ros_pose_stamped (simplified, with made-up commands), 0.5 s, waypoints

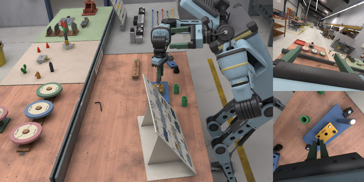R 466 45 130, -1 -1 -100, 52 86 -1, 11. L 412 410 512, 99 -11 -7, -10 -98 16, 110. Base. Camera 477 1587 1013, 7 -84 -54, -100 -5 -7
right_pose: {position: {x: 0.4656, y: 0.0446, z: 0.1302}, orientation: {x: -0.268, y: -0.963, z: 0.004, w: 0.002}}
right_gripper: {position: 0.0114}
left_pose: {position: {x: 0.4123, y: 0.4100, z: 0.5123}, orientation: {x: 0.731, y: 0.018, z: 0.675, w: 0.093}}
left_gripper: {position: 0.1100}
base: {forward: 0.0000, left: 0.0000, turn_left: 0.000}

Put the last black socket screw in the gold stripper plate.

right_pose: {position: {x: 0.4650, y: 0.0447, z: 0.1097}, orientation: {x: -0.264, y: -0.965, z: 0.003, w: 0.001}}
right_gripper: {position: 0.0000}
left_pose: {position: {x: 0.4122, y: 0.4100, z: 0.5124}, orientation: {x: 0.731, y: 0.018, z: 0.676, w: 0.093}}
base: {forward: -0.0001, left: 0.0003, turn_left: 0.001}
